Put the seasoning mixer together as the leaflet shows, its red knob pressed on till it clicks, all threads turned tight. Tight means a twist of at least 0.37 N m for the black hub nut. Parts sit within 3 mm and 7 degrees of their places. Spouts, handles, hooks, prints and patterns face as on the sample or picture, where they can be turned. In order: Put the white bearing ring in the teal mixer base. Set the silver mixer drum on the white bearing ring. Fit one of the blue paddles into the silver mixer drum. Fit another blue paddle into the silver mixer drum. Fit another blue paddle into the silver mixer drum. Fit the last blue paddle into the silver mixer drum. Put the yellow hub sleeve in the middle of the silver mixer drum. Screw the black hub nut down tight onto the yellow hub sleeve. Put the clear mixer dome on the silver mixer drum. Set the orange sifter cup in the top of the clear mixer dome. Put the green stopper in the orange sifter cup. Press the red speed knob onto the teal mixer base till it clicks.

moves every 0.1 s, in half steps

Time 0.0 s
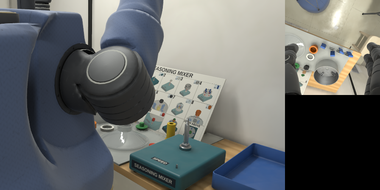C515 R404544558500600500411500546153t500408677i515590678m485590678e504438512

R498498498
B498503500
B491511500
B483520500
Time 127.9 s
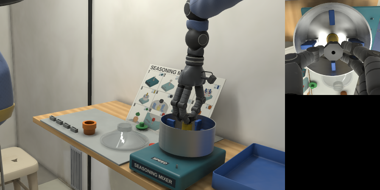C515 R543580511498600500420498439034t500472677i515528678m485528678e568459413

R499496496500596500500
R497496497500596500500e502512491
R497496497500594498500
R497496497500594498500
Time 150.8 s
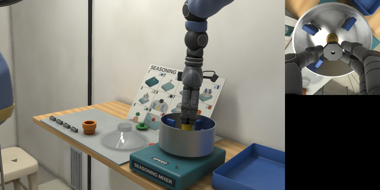C515 R543581511498600499483498401037t500469677i515529679m485529678e567451416

R498498498500554498500t500505498i500495498m500496499
R498498498500576498500t500510497i500491497m500493498e503512495
R498496498500590500500t500508498i500492498
R498496498500596500500t500509498i500492498m500493498
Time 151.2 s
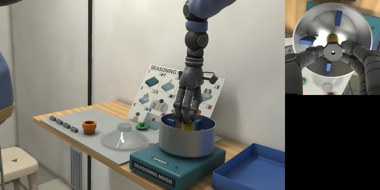C515 R543581511498600499435498424035t500471676i515528678m485528678e567454415

R498496498500594500500t500510497i500491498m500492498e504516489
R498496498500596500500
R498496498500596500500t500511497i500489498m500491498e504514489
R498496498500596500500
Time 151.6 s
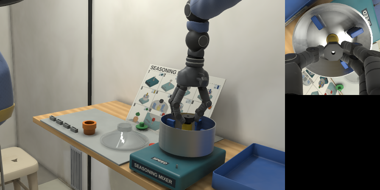C515 R543581511498600501401498486035t500471676i515528678m485528678e568457412

R498496498500594500500
R497496497500594500500e502514491
R498496498500592498500
R498496498500592498500
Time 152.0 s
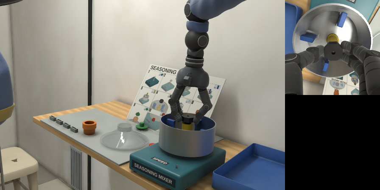C515 R543581511499600502416498554034t500471676i515528679m485528678e569460411

R496496499500594500500e503510493
R498498498500594500500
R498498498500592500500
R496496499500592500500e500510502
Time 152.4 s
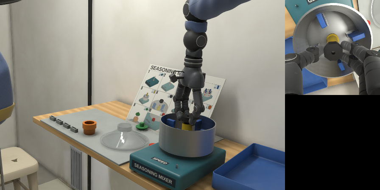C515 R543581511500600502470498595034t500471676i515528679m485528678e569462410

R496496499500592498500
R498498498500480500500
hold
hold
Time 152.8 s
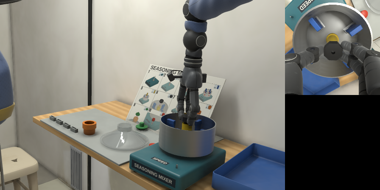C515 R543581511500600502482498598034t500471676i515528679m485526678e569463410

hold
hold
R495496497500510500500t500514495i500486495m500491497
R495496497500522500500t500523491i500479492m500484494
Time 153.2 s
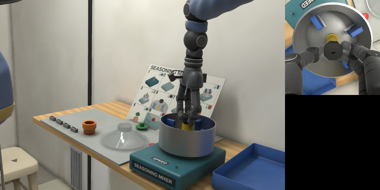C515 R543581511500600503482497598034t500471676i515528679m485526678e569463409

R496498499500532498500t500527489i500476491m500480493
R494496499500538498500t500527489i500476491e499500506
R496496499500536500500m500480493
R496496499500530500500
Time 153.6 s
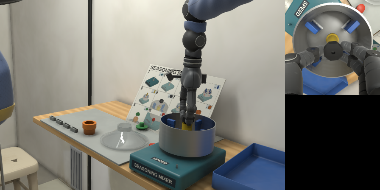C515 R543581511501600502506498600033t500472676i515527678m485526678e569463410

R496496499500518500500
hold
R496496499500506500500
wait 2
Rt500521492i500482494m500485495
Rt500507498i500494499m500495499
Rt500499500i500501500m500501500
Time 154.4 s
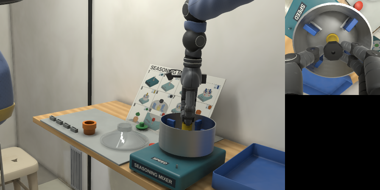C515 R543581511501600502513498599033t500472676i515528678m485527678e569463410

Rt500498500i500502500m500502500
Rt500497500i500503500m500503500
Rt500496500i500504500m500503500
Rt500487500i500513500m500513500
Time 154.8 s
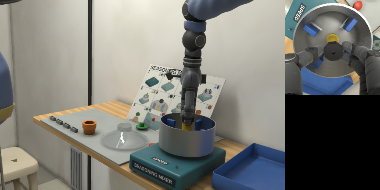C515 R542581511501600502515498599040t500468676i515531678m485530678e569463410

Rt500480500i500519500m500520500
Rt500480500i500520499m500521500
hold
Ri500507500
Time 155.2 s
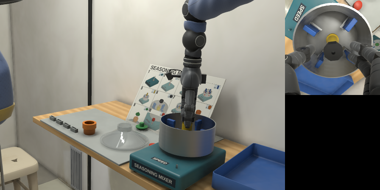C515 R542581511501600502515498599082t500447676i515551678m485551678e569464410

hold
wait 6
R498494498
R498484498
R494470501500498500500
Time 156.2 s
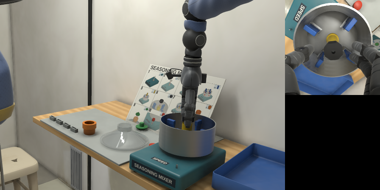C515 R543580511501600502515498599086t500445676i515554678m485553678e569463410

R483456508500488500500e494472512
R471448519500478498500e491448525
R451458536500462498500e488452548
R435478548498446498500e487472569
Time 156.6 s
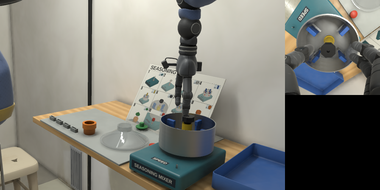C515 R537571515501600503497497600086t500445676i515554678m485553678e567454416

R428498553498438500500e485486577
R425506556498434500500e482488582
R424510554500434500500e478496585
R422512555500434500500e476496585
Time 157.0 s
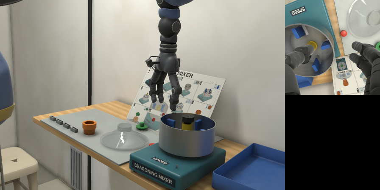C515 R521572527501600501451499587086t500445676i515554678m485553678e563451434

R421512557500434500500e472494586
R423512556500436500500
R423516556500436500500
R423522556500434500500
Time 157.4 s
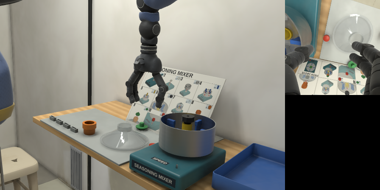C515 R505576540501600501415500553086t500445676i515554678m485553678e556449454

R422534555500434500500
R424546554500436502500
R440558542500450502500
R458566530500464500500
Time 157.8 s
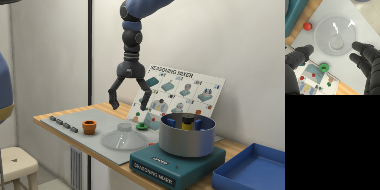C515 R489586552500600500400500510086t500445676i515554678m485553678e547454473

R477554515502480500500
R491534504
R495512497502498502500
R497502497
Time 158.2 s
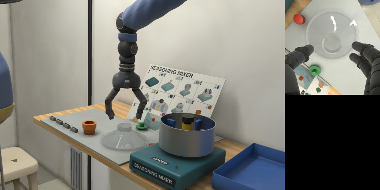C515 R487595554500600500400500500086t500445676i515554678m485553678e545460477

hold
hold
R498512500t500505500i500496500m500496500
R500528500500498498500i500495500m500495500
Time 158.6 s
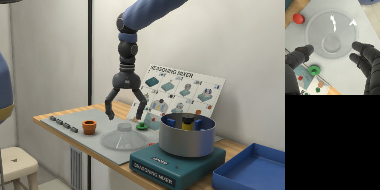C515 R487596554499600500400499500085t500446676i515553678m485553678e545461477

R500538500t500505500
R498540500t500505500i500495500m500495500
R498534498t500505500i500495500m500495500
R498520498t500505500i500495500m500495500
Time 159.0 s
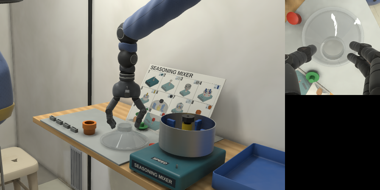C515 R487605554500600500400500499072t500452676i515547678m485547678e544466479

Rt500505500i500495500m500495500
R496500499t500505500i500495500m500495500
Rt500505500i500495500m500495500
Rt500505500i500495500m500495500
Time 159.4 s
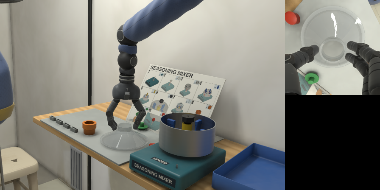C515 R487607554500600500400500499061t500458676i515542678m485541678e544467480

Rt500505500i500495500m500495500
Rt500505500i500494500m500495500
Rt500499500i500494500m500499500
Rt500501500i500499500m500499500
Rt500509498i500494498m500493498
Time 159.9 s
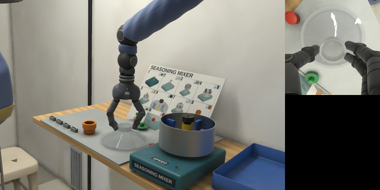C515 R487607554500600500400500499053t500461676i515537678m485537678e544467480

Rt500517496i500489497m500488497
Rt500522494i500485496m500484496
hold
Ri500485497m500484497
R498494498
R498482498e498488500
R498462498
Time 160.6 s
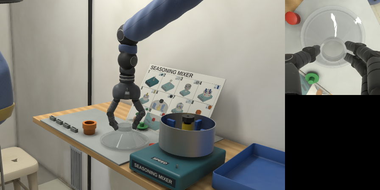C515 R487606554500600500400500499052t500463676i515536678m485537678e544466480

R496432499
R498402500
R500380500e506432474
R503370495e504422470
